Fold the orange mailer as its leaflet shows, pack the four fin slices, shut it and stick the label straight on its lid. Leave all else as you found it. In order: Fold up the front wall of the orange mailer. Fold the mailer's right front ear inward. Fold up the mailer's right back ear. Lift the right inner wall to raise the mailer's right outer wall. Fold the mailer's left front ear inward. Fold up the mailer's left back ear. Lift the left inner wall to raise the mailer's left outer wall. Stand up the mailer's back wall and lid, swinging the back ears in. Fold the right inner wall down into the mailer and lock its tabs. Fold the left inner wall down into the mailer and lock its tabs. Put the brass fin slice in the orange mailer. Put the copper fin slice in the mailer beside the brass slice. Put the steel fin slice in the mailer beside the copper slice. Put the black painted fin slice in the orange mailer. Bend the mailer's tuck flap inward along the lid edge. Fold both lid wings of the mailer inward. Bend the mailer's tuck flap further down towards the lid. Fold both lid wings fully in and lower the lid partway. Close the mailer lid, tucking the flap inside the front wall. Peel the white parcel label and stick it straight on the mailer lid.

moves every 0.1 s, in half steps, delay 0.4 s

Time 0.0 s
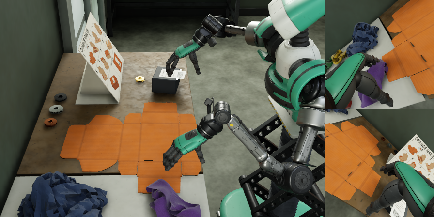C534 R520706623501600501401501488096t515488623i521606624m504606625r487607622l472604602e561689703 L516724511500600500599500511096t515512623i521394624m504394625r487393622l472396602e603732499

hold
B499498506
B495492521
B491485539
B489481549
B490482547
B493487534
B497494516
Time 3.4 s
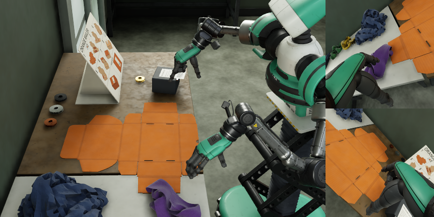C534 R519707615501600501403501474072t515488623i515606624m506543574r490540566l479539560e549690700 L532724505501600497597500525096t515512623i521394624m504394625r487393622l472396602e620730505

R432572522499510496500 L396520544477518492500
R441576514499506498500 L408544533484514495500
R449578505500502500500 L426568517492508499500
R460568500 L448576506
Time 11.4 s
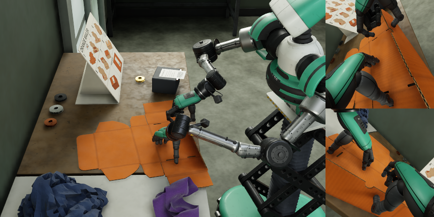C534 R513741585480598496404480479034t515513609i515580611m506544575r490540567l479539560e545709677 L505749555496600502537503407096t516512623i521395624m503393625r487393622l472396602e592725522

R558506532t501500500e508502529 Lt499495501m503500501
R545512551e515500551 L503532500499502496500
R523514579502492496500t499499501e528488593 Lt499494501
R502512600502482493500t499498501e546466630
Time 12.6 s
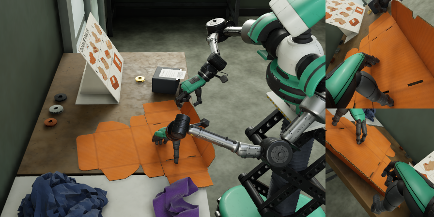C534 R525742616489599495410487458034t516513609i515580611m506544575r490540567l479539560e563697714 L505749555496600502538503407096t516512623i521395624m503393625r487393622l472396602e592725522

hold
hold
R494502499 Lt497495501
R493504498
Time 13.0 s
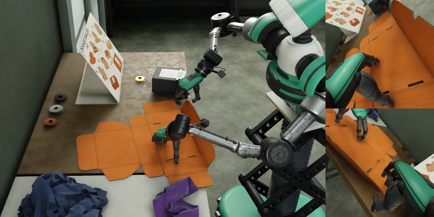C534 R524742620491599494412490454034t516513609i515580611m506544575r490540567l479539560e567693718 L505749555496600502538503408096t516513622i521395624m504393625r487393622l472396602e592725522

hold
Lm504503502
hold
Lt496495501
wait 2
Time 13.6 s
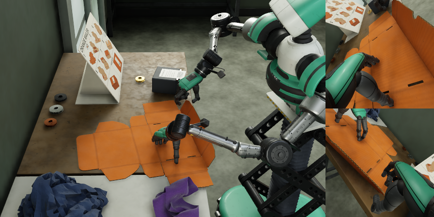C534 R524742620491599494412490454034t516513609i515580611m506544575r490540567l479539560e567693718 L505749555496600502538503408096t516513622i521395624m504393625r487393622l472396602e592725522

Lm504503501
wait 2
R487518499501500502500
R477534499500498503500
R477540499498498504500 Lt496494501
R476534498498496504500
R467512492500488503500 Lt495494501m504504502
R458488483500476500500
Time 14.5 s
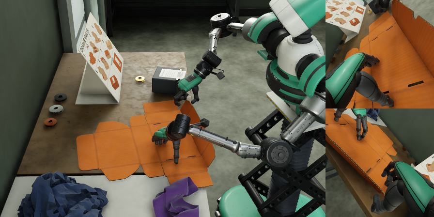C534 R523744620490599495412489454034t516513609i515580611m506544575r490540567l479539560e567694718 L505749555496600502538503408096t516513622i521395624m504393625r487393622l472396602e592725522

R458478476500466500500
R464478472500460500500
R474480467500456500500
R479482461500456500500t499501500
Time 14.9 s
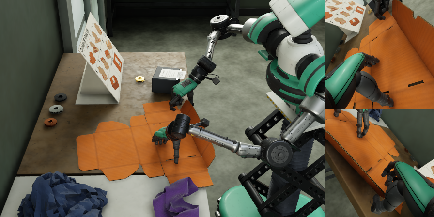C534 R517748619488599493416486448034t516513609i515580611m506544575r490540567l479539560e567696717 L505749555496600502538503408096t516513622i521395624m504393625r487393622l472396602e592725522

R485486456500456500500e471496474
R491488454500454500500e470496472 Lm504505502
R497490455500454500500
R503494453499456498500
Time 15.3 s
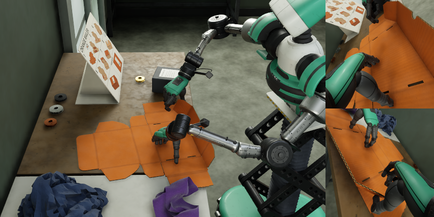C534 R511744613491599490435487425034t516513609i515580611m506544575r490540567l479539560e563694715 L505749555496600502538503408096t515513622i521395624m504393625r487393622l472396602e592725522

R509496451499456498500
R515500452500454500500
R523504456500454500500 Lt494494501
R529508462500456500500
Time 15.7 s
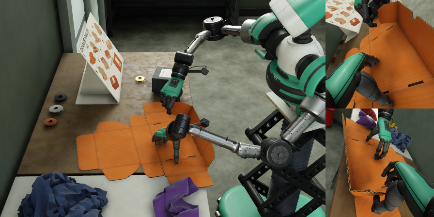C534 R510741604494599488462486408034t515513610i515580611m506544575r490540567l479539560e557694709 L505749555496600502538503408096t515513622i521395624m504393625r487393622l472396602e592725522

R534510465500456500500
R536514468500458500500t501500500 Lm504505502
R538516474500468500500t501500499
R533516481502480499500
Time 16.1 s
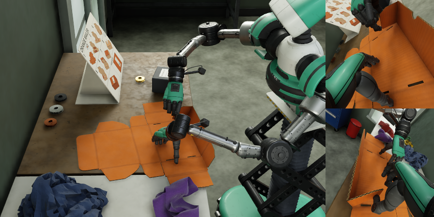C534 R514741594499599486494486401034t515513610i515580611m506544575r490540567l479539560e551697700 L505749555496600502538503408096t515513622i521395624m504393625r487393622l472396602e592725522

R500504497502500499500
R467490512500518500500e502486513
R451486524499532498500t501500500e507480527 Lt495494500m504505501
R454490529499540498500
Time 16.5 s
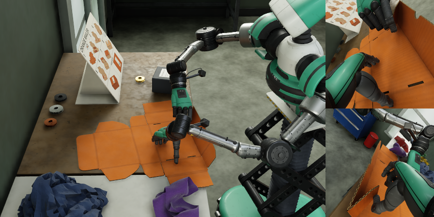C534 R523743589502599486520486403034t515513609i515580611m506544575r490540567l479539560e548700694 L505749555496600502539504408096t515513622i521395624m504393625r487393622l472396602e592725522

R460496534500544500500 Lt494494501
R464498536500544500500t500500501 Lt495494501
R471500541500542500500 Lt495493501
R476504542500542500500 Lt494493501m502505502
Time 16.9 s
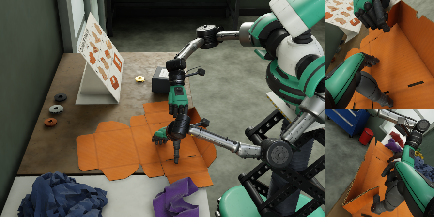C534 R517742592501599486506486401034t516513609i515580611m506544575r490540567l479539560e548699696 L505749555496600502538503408096t515513622i521395624m505393625r487393622l472396602e592725522

R482506540500538500500 Lt496493501m501505502
R486506535500530500500 Lt497494501
R490504520500518500500 Lm500506503
Lt498494501
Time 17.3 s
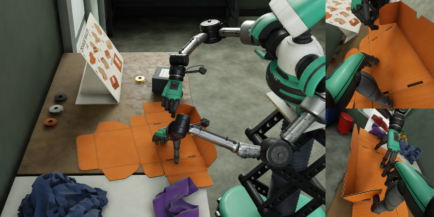C534 R511741600496599486475486404034t516513609i515580611m506544575r490540567l479539560e553696704 L505749555496600502538503408096t514513622i521395624m506393625r487393622l472396602e592725522

R496504498 Lm499506503
Lm499506502
Lt498494501
hold
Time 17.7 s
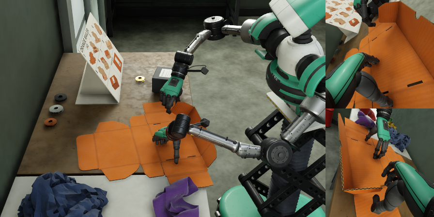C534 R510741606493599487458485411034t516513610i515580611m506544575r490540567l479539560e558694710 L505749555496600502538503407096t514513622i521395624m506393625r487393622l472396602e592725522

Lm499506502
R494504499502500499500
hold
Lm499506501
hold
Lm498506501
hold
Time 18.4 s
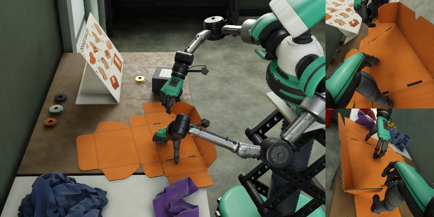C534 R510742606493599487458486411034t516513610i515580611m506544575r490540567l479539560e558694710 L505749555496600502537504407096t514513622i521395624m505394626r487393622l472396602e592725522

L500530497t499490503i500502500r500502500l500501501
R496490501 L500508497t501483503i500507501m500509501r500507500l500505503
R495474504499502498500 L499478496t501479503i500512501m500514501r500512500l500508504
R491456509 L499432498500498497500t502482502i500514501r500512500l501508504
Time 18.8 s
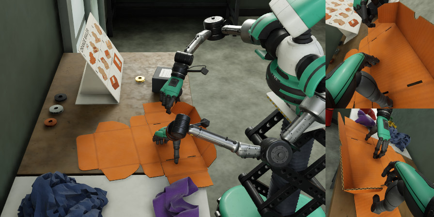C534 R509742607494599488458486410034t516513610i515580611m506544575r490540567l479539560e558694710 L505749555497600502537503407096t514513622i521395624m504394625r487393622l472396602e592725522

R491444514497502500500 L502390503500496500500t501489500i500512500m500511500r500512500l501508504
R471452518492494503500 L523396511501478502500t500491500i500511500m500512500r500512500l500508503
R445472520484486505500 L544426520501456502500t500490500i500510500m500512500r500512500l500509502
R427494519479480505500e495506494 L557464523502440503500t500491500i500511500m500512500r500512500l500512501
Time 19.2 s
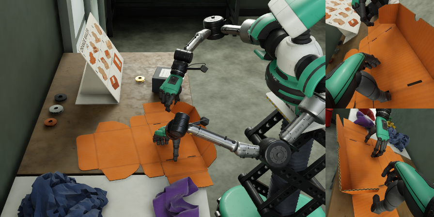C534 R509738607494599487457486411034t516513610i515580611m506544575r490540567l479539560e558693710 L505746555499600502537502407077t515497625i521405626m504405626r488403622l472402606e591725522

R419506517478476507500 L562486527502434503500t500494499i500504499m500502499r500506500
R417510516479476508500 L563498528504432502500t500502500i500501500m500501500r500501500l500502500
R417514516479476508500 L563498528504432502500t500499500i500502500m500503500r500502500l500501500
R422522512480480507500 L563498528504432505500t501491499i500506500m500504500l500503500
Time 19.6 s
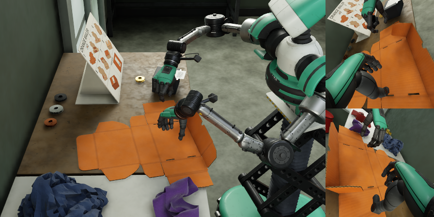C534 R500730611493598479463478410034t516513610i515580611m506544575r490540567l479539560e559691711 L512727557496600502556503417051t515485625i521420626m504419626r488418622l473414609e592723519

R429534508484484505500 L563498528502432503500t500499500i500501500m500501500r500501500l500500499
R441546501491490504500 L561500530504434502500t500501500i501500500m500502500r500501500l500503500
R456552497 L558500529504436502500r500501500l500502500
R470544497 L552512524501452502500t500501500
